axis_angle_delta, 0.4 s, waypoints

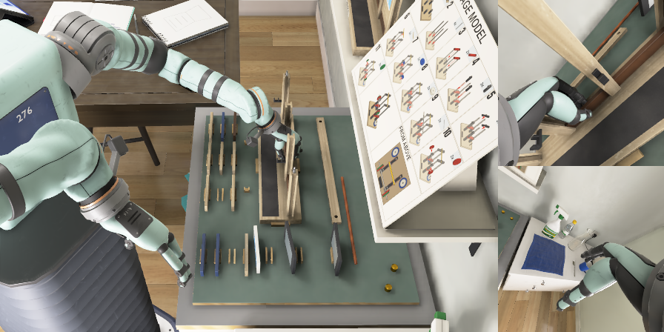R 430 -54 453, 0 0 -100, 100 0 0, 81, tips 13 -10 103, 18 89 104, 3 90 105. L 337 540 49, 0 -1 -100, -86 -52 1, 6, tips 13 -29 104, 17 -48 105, 4 -48 106. Base. Camera 746 -316 1106, -34 56 -76, 85 53 0

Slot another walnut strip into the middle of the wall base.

right position: 0.0 0.0 0.0; rotation: -0.09 0.99 0.09 0.2
left position: -0.1 -0.1 1.7; rotation: -0.97 -0.23 0.02 0.8; gripper: 2.1; thumb: 0.0 0.6 0.0; index: 0.0 -0.8 0.0; middle: 0.0 -0.8 0.0
base: 0.0 0.0 0.0
